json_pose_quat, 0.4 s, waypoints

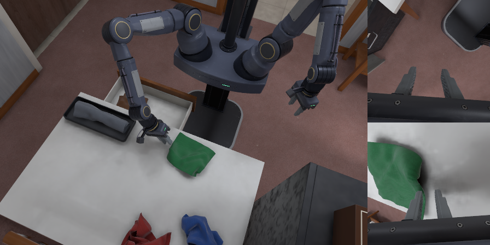R 511 -104 831, 0 53 -85, -1 -85 -53, 22. L 244 364 1023, 0 0 -100, -82 -57 0, 45. Base. Camera 959 98 1940, -45 -13 -88, -36 93 5
{"right": {"position": [0.511, -0.104, 0.831], "rotation": [0.275, -0.961, 0.004, 0.000], "gripper": 0.022}, "left": {"position": [0.244, 0.364, 1.023], "rotation": [0.002, -0.887, 0.463, -0.001], "gripper": 0.045}, "base": [0.000, 0.000, 0.000]}

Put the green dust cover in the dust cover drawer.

{"right": {"position": [0.501, -0.115, 0.845], "rotation": [0.218, -0.976, 0.005, 0.000], "gripper": 0.037}}
